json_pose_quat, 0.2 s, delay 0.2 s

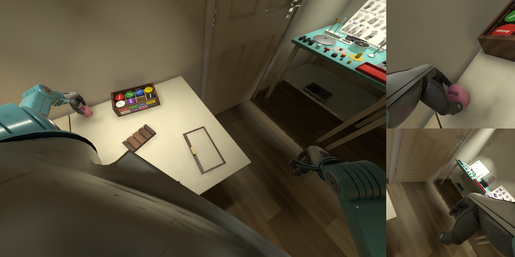R 446 -199 142, 1 0 -100, 99 -10 1, 33, tips 16 14 124, 15 79 125, 6 44 74. L 230 809 48, -1 0 -100, -70 -71 0, 27, tips 15 -17 124, 15 -76 125, 7 -43 71. Base. Head 31 57. Camera 121 36 619, 46 28 -84, 52 -85 0
{"right": {"position": [0.446, -0.199, 0.142], "rotation": [0.002, 0.742, 0.671, 0.003], "gripper": 0.033, "thumb": [0.016, 0.014, 0.124], "index": [0.015, 0.079, 0.125], "middle": [0.006, 0.044, 0.074]}, "left": {"position": [0.230, 0.809, 0.048], "rotation": [0.000, 0.926, -0.378, -0.003], "gripper": 0.027, "thumb": [0.015, -0.017, 0.124], "index": [0.015, -0.076, 0.125], "middle": [0.007, -0.043, 0.071]}, "base": [0.000, 0.000, 0.000], "head": [0.549, 0.999]}

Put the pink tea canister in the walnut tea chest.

{"left": {"position": [0.247, 0.798, 0.119], "rotation": [-0.001, 0.916, -0.402, -0.003], "gripper": 0.012, "thumb": [0.016, -0.030, 0.122], "index": [0.016, -0.063, 0.123], "middle": [0.007, -0.043, 0.067]}}
